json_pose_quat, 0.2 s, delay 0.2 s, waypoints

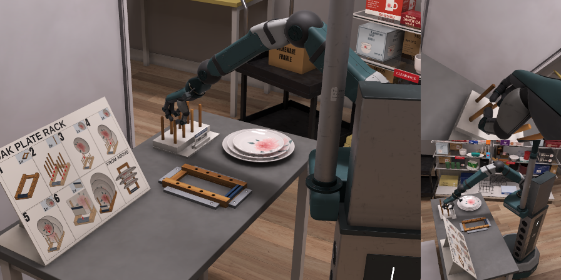R 398 618 100, -4 9 -99, 60 80 5, 6, tips 17 32 107, 18 62 108, 6 43 74. Base. Camera -1357 308 939, 89 10 -45, 11 -99 0
{"arm": {"position": [0.398, 0.618, 0.100], "rotation": [0.034, -0.313, -0.949, -0.037], "gripper": 0.006, "thumb": [0.017, 0.032, 0.107], "index": [0.018, 0.062, 0.108], "middle": [0.006, 0.043, 0.074]}, "base": [0.000, 0.000, 0.000]}

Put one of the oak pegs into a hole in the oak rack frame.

{"arm": {"position": [0.398, 0.619, 0.092], "rotation": [0.033, -0.314, -0.948, -0.038], "gripper": 0.004, "thumb": [0.017, 0.030, 0.107], "index": [0.019, 0.053, 0.108]}}
